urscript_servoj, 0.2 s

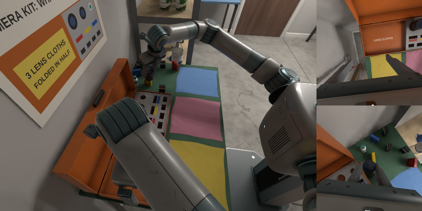R joints 108 35 -89 86 -97 103 -90, 716 -275 931, 26 -23 -94, -66 -75 0, 46. L joints 130 38 -110 81 -60 101 -139, 622 283 1019, 0 0 -100, 0 -100 0, 128. Torso joints 464. Base. Camera 535 423 1503, 12 -64 -76, -99 -16 -2
servoj([1.8901, 0.6066, -1.5500, 1.4981, -1.6855, 1.8017, -1.5781]) # right
rq_move(164) # right
servoj([2.2728, 0.6555, -1.9184, 1.4198, -1.0520, 1.7559, -2.4253]) # left
rq_move(0) # left
set_torso([0.464])
set_base([0.000, 0.000, 0.0000])

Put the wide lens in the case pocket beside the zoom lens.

servoj([1.8800, 0.5101, -1.5382, 1.4832, -1.6781, 1.7897, -1.5697]) # right
rq_move(169) # right
